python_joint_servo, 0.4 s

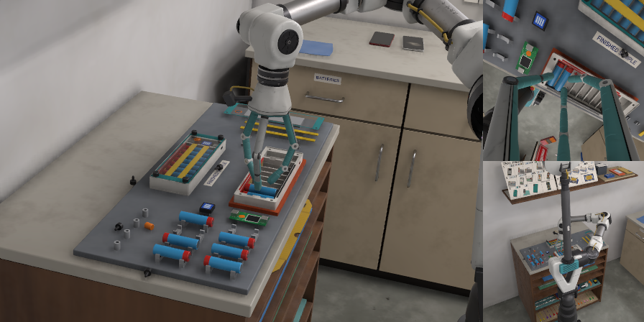R joints 121 50 -118 109 -76 75 -39, 482 -169 57, 0 5 -100, 4 -100 -5, 30, tips 0 -30 199, 14 9 199, -14 9 199. Torso joints 272. Base. Camera 109 1169 757, 27 -86 -43, -94 -33 7
arm.servo_j([2.112, 0.881, -2.060, 1.907, -1.329, 1.311, -0.684])
arm.gripper.move(0.030)
arm.move_thumb(0.000, -0.030, 0.199)
arm.move_index(0.014, 0.009, 0.199)
arm.move_middle(-0.014, 0.009, 0.199)
torso.move(0.272)
base.move(0.000, 0.000, 0.000)

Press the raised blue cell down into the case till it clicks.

arm.servo_j([2.073, 0.913, -2.040, 1.912, -1.309, 1.252, -0.712])
arm.gripper.move(0.039)
arm.move_thumb(0.000, -0.026, 0.199)
arm.move_index(0.021, 0.013, 0.199)
arm.move_middle(-0.021, 0.012, 0.199)
